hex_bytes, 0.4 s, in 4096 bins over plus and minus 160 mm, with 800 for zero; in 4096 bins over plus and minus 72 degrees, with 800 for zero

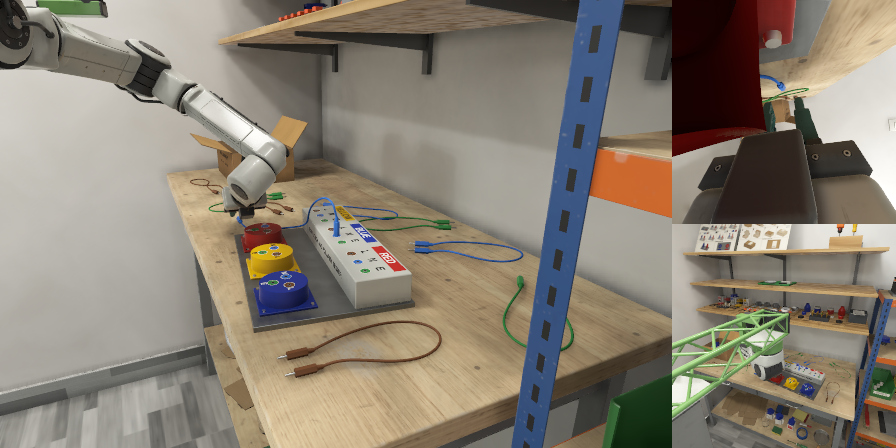R -243 338 1074, -30 53 79, -94 -1 -35, 30. Base. Camera 387, 0 33 94, 100 1 0

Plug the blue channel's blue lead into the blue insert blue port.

83D7E4A147D18027E0AF3800800800
